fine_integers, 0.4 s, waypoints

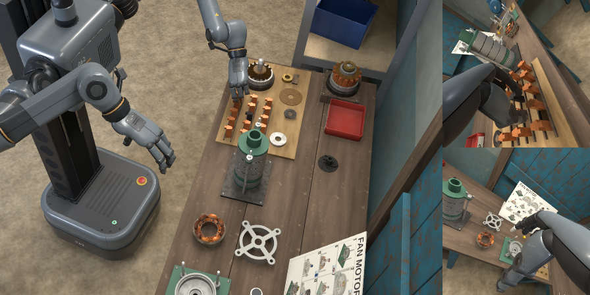R 478 -288 1184, 0 0 -100, 100 0 0, 96, tips 17 -13 122, 29 106 123, 6 107 125, -18 107 121. L 522 241 895, 25 5 -97, -38 92 -5, 18, tips 17 -21 124, 25 -66 124, 6 -44 74, -13 -40 66. Base. Camera 879 -875 2143, -21 56 -80, 91 41 5
47791,-28828,118436,-22210,-22213,7,9600,1683,-1269,12194,2906,10595,12350,560,10698,12462,-1797,10678,12109,52234,24072,89494,-5647,28230,16,1753,1718,-2085,12357,2524,-6584,12411,560,-4393,7426,-1310,-4013,6626,0,0,0

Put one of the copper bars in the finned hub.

47816,-28844,118426,-22208,-22213,9,9600,1682,-1267,12195,2905,10594,12350,560,10697,12462,-1797,10677,12109,52492,23874,87238,-5513,28263,2,1801,1713,-2241,12347,2551,-6995,12464,560,-4451,7509,-1314,-3956,6659,1,0,3
